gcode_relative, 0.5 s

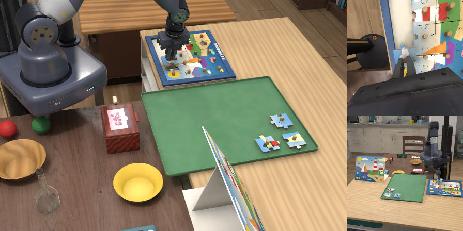R 144 463 58, -20 6 -98, 29 96 0, 11. Base. Camera 1191 -486 1011, -55 51 -66, 66 75 3

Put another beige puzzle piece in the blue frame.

G91 G1 X2.8 Y-2.1 Z-17.0 A0.0 B0.0 C-0.5 S0.0
